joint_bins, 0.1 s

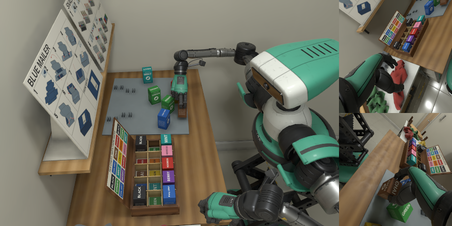R joints 132 105 -116 114 119 -83 -68, 359 -377 107, 0 -1 -100, 20 98 -1, 49, tips 15 14 125, 24 78 125, 7 78 125, -10 40 58, -21 40 53. L joints 113 101 -74 130 112 -76 -7, 376 297 243, 0 0 -100, -77 64 0, 60, tips 15 -9 125, 24 -84 126, 6 -84 125, -10 -40 66, -21 -39 59. Torso joints 190. Base. Camera 571 683 1026, -10 -73 -68, -99 14 -1

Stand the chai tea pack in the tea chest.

129 119 132 130 132 130 138 91 128 128 128 128 128 128 128 128 128 128 128 128 128 128 128 128 128 128 128 128 128 128 159 128 128 128 128 128 128 128 128 128 128 128 128 128 128 128 128 128 128 128
